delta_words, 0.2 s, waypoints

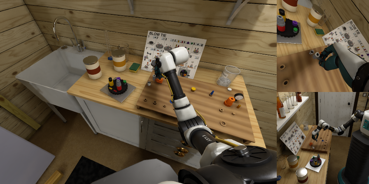R 123 488 562, 0 100 0, -32 0 95, 6, tips 15 36 124, 23 58 126, 7 58 125, -10 42 56, -22 42 51. Base. Head -21 48. Camera 1548, 0 75 67, 100 0 0

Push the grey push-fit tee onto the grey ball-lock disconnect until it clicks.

R right 0 tipaway 0 close 6t502517494i499492497m499493497r500499500l501500500 B486499619 E501500
